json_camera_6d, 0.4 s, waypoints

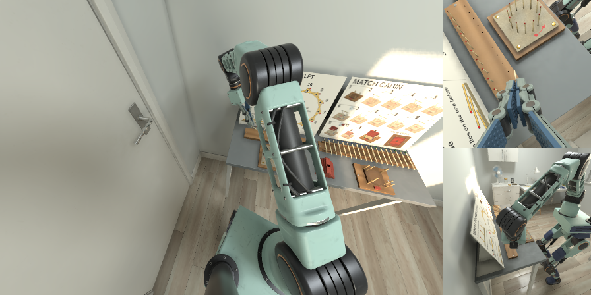R 140 -124 716, 40 72 56, -55 68 -49, 1. Camera 649, 0 -54 -84
{"arm": {"position": [0.140, -0.124, 0.716], "rotation": [0.733, 0.109, -0.671, -0.547, 0.681, -0.487], "gripper": 0.001}}

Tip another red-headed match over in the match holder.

{"arm": {"position": [0.120, -0.094, 0.765], "rotation": [0.635, 0.034, -0.771, -0.572, 0.692, -0.441], "gripper": 0.000}}
